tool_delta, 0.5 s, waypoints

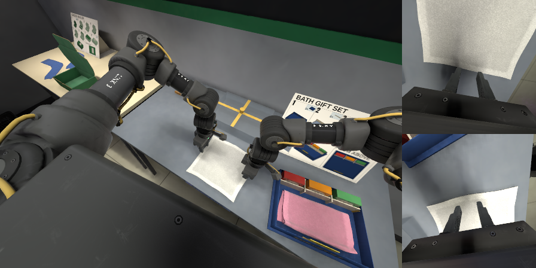R 210 623 235, 0 100 0, -56 0 -83, 36. L 15 623 368, 0 100 0, -56 0 -83, 36. Base. Head 25 54. Camera 684, 0 81 58, 100 0 0

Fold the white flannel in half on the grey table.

R497499546500500500500 L500500546501499500500 B500500500
